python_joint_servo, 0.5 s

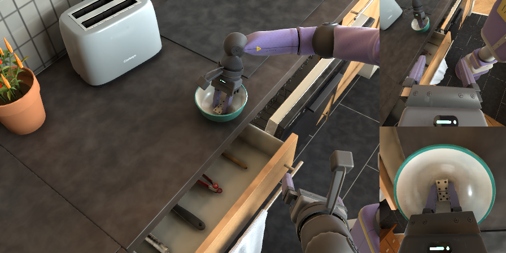R joints 28 56 -19 71 -105 75 -52, 385 -351 928, 27 26 -93, 70 -71 0, 23. L joints 53 45 -24 114 -62 88 -57, 295 68 1179, -16 -84 -52, -89 35 -28, 68. Torso joints 446. Camera 477 398 1792, 0 -62 -78, -99 10 -8
right.servo_j([0.491, 0.972, -0.328, 1.247, -1.836, 1.318, -0.912])
right.gripper.move(0.023)
left.servo_j([0.923, 0.790, -0.413, 1.988, -1.078, 1.537, -0.998])
left.gripper.move(0.068)
torso.move(0.446)

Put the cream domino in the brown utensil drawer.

right.servo_j([0.497, 1.032, -0.298, 1.347, -1.790, 1.374, -0.846])
right.gripper.move(0.000)
